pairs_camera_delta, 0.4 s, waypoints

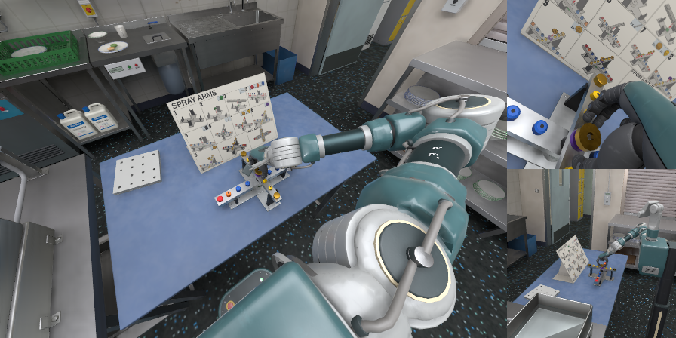R 21 5 634, 1 58 81, -49 -71 51, 41, tips 15 19 124, 24 74 125, 6 75 125, -10 40 66, -21 39 59. Base. Head -35 54. Camera 645, 0 -58 -81

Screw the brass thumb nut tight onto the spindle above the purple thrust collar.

position x=+0 y=-3 z=+1 rotation rx=-0.2 ry=-14.7 rz=-19.8 grip=-11 thumb thumb_x=+0 thumb_y=+8 thumb_z=+0 index index_x=+0 index_y=-8 index_z=+0 middle middle_x=+0 middle_y=-8 middle_z=+0 ring ring_x=+0 ring_y=+0 ring_z=+0 little little_x=+0 little_y=+0 little_z=-1 | base forward=+0 left=+0 turn_left=+0.0
